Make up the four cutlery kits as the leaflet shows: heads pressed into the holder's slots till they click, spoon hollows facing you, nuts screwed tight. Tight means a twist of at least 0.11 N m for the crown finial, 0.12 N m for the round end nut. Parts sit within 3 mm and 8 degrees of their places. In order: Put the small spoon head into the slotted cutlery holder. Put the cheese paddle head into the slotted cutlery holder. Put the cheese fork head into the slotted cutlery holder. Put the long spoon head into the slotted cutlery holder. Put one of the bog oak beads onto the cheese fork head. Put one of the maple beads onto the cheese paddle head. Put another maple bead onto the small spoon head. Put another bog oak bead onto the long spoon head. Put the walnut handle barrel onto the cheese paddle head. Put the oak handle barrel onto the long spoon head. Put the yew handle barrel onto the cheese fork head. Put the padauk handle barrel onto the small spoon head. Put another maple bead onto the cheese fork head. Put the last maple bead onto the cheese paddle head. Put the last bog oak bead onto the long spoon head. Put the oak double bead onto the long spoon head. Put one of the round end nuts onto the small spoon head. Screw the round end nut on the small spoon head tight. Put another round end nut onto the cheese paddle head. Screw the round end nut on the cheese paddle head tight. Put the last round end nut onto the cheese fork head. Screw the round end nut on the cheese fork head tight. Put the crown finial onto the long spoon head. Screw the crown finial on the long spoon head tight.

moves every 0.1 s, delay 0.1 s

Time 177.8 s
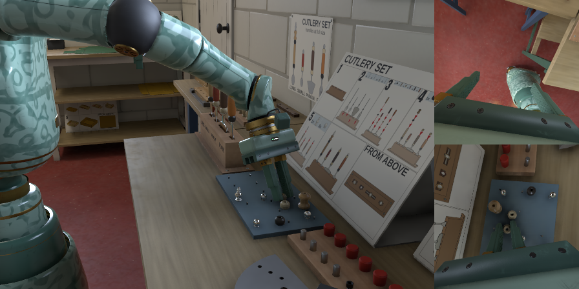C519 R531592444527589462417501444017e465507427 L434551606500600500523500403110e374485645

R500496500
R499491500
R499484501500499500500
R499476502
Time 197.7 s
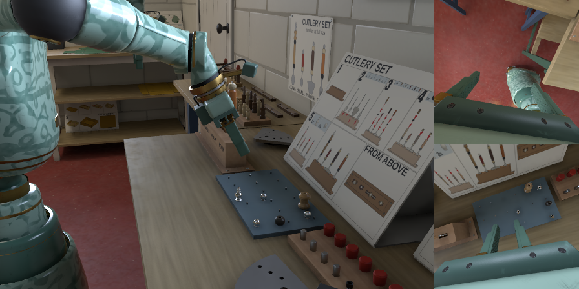C519 R512571452546589506513500401031e444499395 L434551606500600500523500403110e373485645

R521517454500503499500
R522516456500503500500
R521515460e500503500
R517514466500502499500e503502502
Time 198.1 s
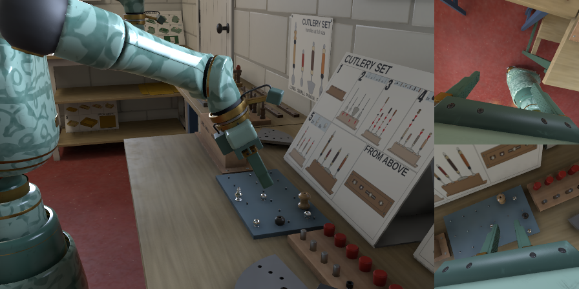C519 R522579432546589504509500400031e441502392 L434551606500600500523500403110e373485645

R513513474
R508512484
R504510494500501500500
R501507499
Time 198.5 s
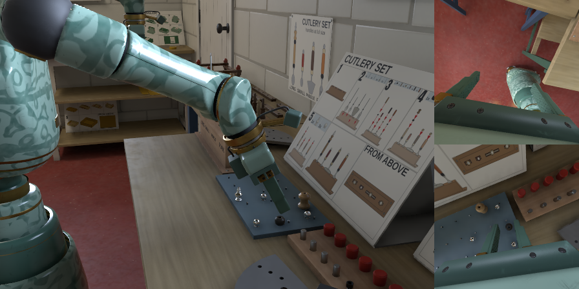C519 R527585422546589503508500400031e442504393 L434551606500600500523500403110e373485645

hold
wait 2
R500500500
hold
hold
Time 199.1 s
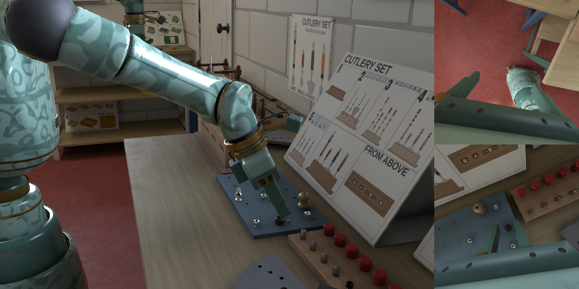C519 R527587423546589503507500400031e442505394 L434551606500600500523500403110e374485645

hold
R500505499499500500500
R500511499
R500511500
R500508500
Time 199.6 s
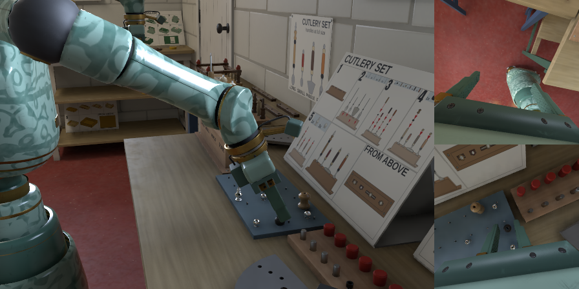C519 R527589422546589502507499400031e443506394 L434551606500600500523500403110e374485645

R500504500
hold
hold
R499499500500500500469
hold
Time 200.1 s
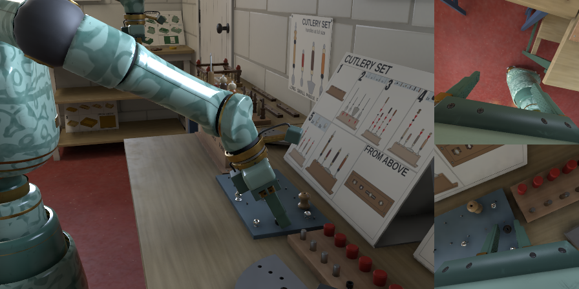C519 R528592422546589502507499400031e444507395 L434551606500600500523500403110e374485645

hold
hold
R500499500
R500493500
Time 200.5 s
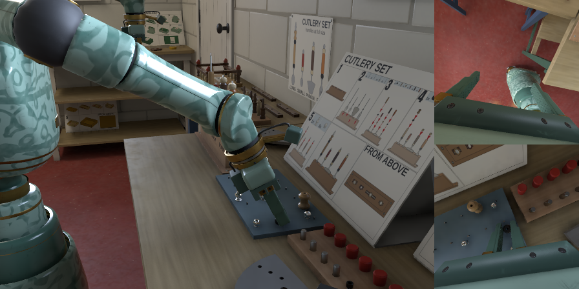C519 R527592422546589502507499400017e444507395 L434551606500600500523500403110e374485645

R499486501
R496480506
R491477513500499500500
R485476524
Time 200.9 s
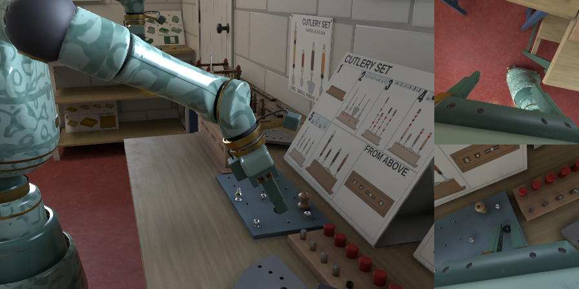C519 R526585424546589502507499400017e442505393 L434551606500600500523500403110e374485645

R480478534500499501500
R476480540500498501500
R475481542
R475482542500498500500e506491505
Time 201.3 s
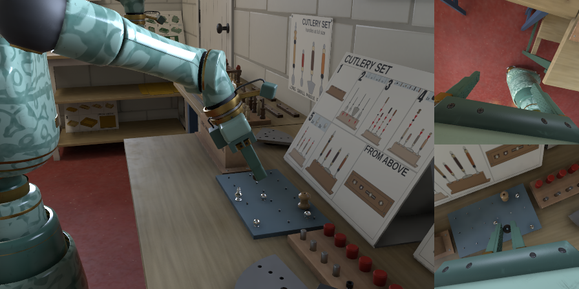C519 R517575439546589503509499400017e440502391 L434551606500600500523500403110e374485645

R476482543500498501500
R477481544500498501500
R479482545500498501500
R482481546501498500500
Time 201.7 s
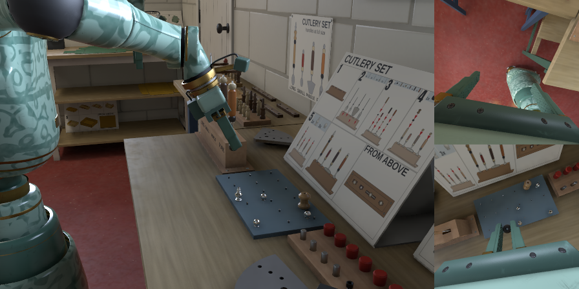C519 R506567458546589504512499401017e444498395 L434551606500600500523500403110e374485645

R484481546500498500500
R486481546500498501500e523484529
R487480547500498501500e523481534
R487480546500498500500e521483536
